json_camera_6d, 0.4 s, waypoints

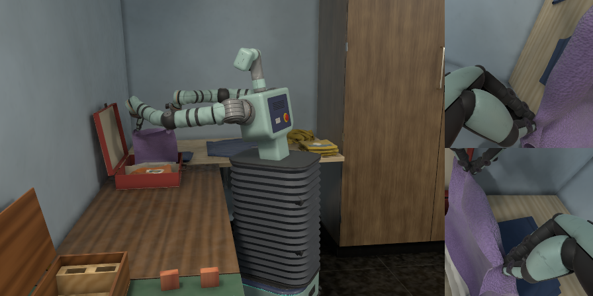R -307 -111 2239, -10 99 11, -57 -15 81, 0, tips 13 33 105, 18 41 105, 4 41 106. L -467 -108 2247, -20 88 44, -16 41 -90, 0, tips 12 -27 103, 17 -34 102, 4 -36 104. Base. Camera 625, -3 -97 -23
{"right": {"position": [-0.307, -0.111, 2.239], "rotation": [-0.814, -0.019, -0.580, -0.572, -0.148, 0.807], "gripper": 0.000, "thumb": [0.013, 0.033, 0.105], "index": [0.018, 0.041, 0.105], "middle": [0.004, 0.041, 0.106]}, "left": {"position": [-0.467, -0.108, 2.247], "rotation": [0.967, 0.248, -0.063, -0.164, 0.410, -0.897], "gripper": 0.000, "thumb": [0.012, -0.027, 0.103], "index": [0.017, -0.034, 0.102], "middle": [0.004, -0.036, 0.104]}, "base": [0.000, 0.000, 0.000]}

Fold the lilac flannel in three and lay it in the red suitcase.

{"right": {"position": [-0.303, -0.069, 2.217], "rotation": [-0.814, -0.015, -0.581, -0.572, -0.156, 0.805], "gripper": 0.000, "thumb": [0.015, 0.056, 0.095], "index": [0.016, 0.026, 0.098], "middle": [0.005, 0.034, 0.101]}, "left": {"position": [-0.463, -0.065, 2.221], "rotation": [0.967, 0.247, -0.063, -0.150, 0.351, -0.924], "gripper": 0.000, "thumb": [0.016, -0.051, 0.093], "index": [0.015, -0.020, 0.094], "middle": [0.004, -0.028, 0.099]}, "base": [0.000, 0.000, 0.000]}
